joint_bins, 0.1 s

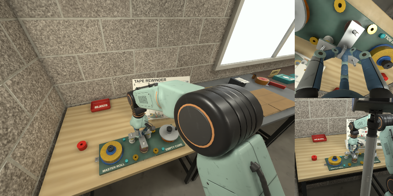R joints -25 26 86 -5 58 -78, 478 221 73, -1 -1 -100, -26 96 0, 6, tips 0 -15 147, 7 6 145, -5 6 146. Torso joints 185. Base. Camera 66 205 619, 81 -5 -58, -6 -100 0

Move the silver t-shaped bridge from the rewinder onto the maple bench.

128 126 126 128 132 128 0 128 128 128 128 128 128 128 127 128 128 128 128 128
